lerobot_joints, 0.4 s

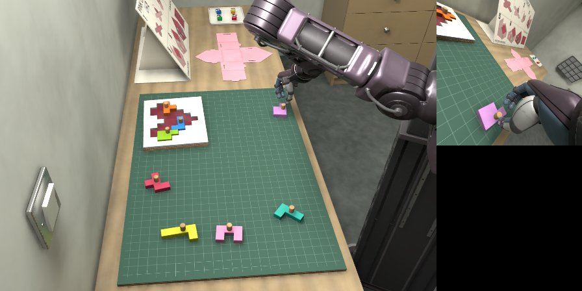R joints -17 115 -125 133 145 51 68, -150 -463 62, 0 0 -100, -66 -75 0, 22, tips 13 22 105, 20 57 105, 6 57 105, -8 34 55, -18 33 50. Torso joints 618. Base. Camera 859 -207 788, -67 -32 -67, -42 91 -1
{"j1.pos": -16.7, "j2.pos": 114.9, "j3.pos": -125.3, "j4.pos": 133.3, "j5.pos": 145.2, "j6.pos": 51.4, "j7.pos": 68.1, "grip.pos": 28, "thumb_x.pos": 12.6, "thumb_y.pos": 21.9, "thumb_z.pos": 104.7, "index_x.pos": 20.3, "index_y.pos": 56.8, "index_z.pos": 105.3, "middle_x.pos": 5.7, "middle_y.pos": 56.6, "middle_z.pos": 105.5, "ring_x.pos": -8.0, "ring_y.pos": 34.3, "ring_z.pos": 55.2, "little_x.pos": -18.2, "little_y.pos": 32.5, "little_z.pos": 50.1, "t1.pos": 618.2, "forward.pos": 0.0, "left.pos": 0.0, "turn_left.pos": 0.0}

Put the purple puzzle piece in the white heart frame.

{"j1.pos": -16.4, "j2.pos": 111.3, "j3.pos": -122.8, "j4.pos": 132.1, "j5.pos": 149.7, "j6.pos": 52.6, "j7.pos": 66.1, "grip.pos": 15, "thumb_x.pos": 12.6, "thumb_y.pos": 27.9, "thumb_z.pos": 104.7, "index_x.pos": 20.3, "index_y.pos": 51.8, "index_z.pos": 105.3, "middle_x.pos": 5.7, "middle_y.pos": 50.6, "middle_z.pos": 105.5, "ring_x.pos": -8.0, "ring_y.pos": 34.3, "ring_z.pos": 55.2, "little_x.pos": -18.1, "little_y.pos": 32.5, "little_z.pos": 50.2, "t1.pos": 618.2, "forward.pos": 0.1, "left.pos": -0.1, "turn_left.pos": 0.0}
